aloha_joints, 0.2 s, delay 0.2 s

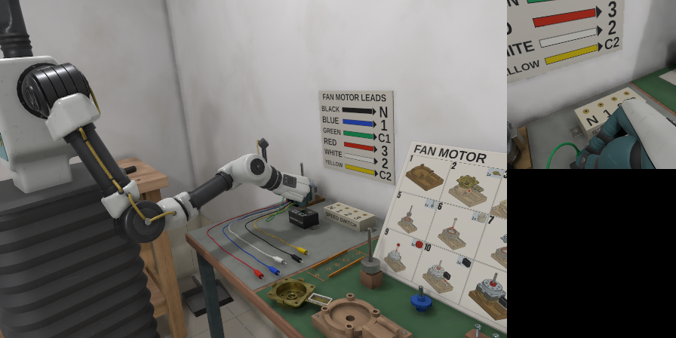R joints 9 14 93 -3 -52 76, 562 -340 77, 55 35 -76, 55 -84 1, 0, tips 18 38 126, 17 47 124, 7 44 69, -10 40 61, -21 40 55. Torso joints 430. Base. Camera -237 -1082 480, 62 74 -26, 74 -66 -12
[0.161, 0.248, 1.629, -0.053, -0.905, 1.322, 0.00, 0.018, 0.038, 0.126, 0.017, 0.047, 0.124, 0.007, 0.044, 0.069, -0.010, 0.040, 0.061, -0.021, 0.040, 0.055, 0.430, 0.000, 0.000, 0.000]

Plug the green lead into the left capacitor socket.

[0.158, 0.241, 1.583, -0.057, -0.868, 1.322, 0.00, 0.016, 0.052, 0.122, 0.018, 0.041, 0.122, 0.007, 0.044, 0.066, -0.010, 0.041, 0.059, -0.021, 0.041, 0.053, 0.430, 0.000, 0.000, 0.000]
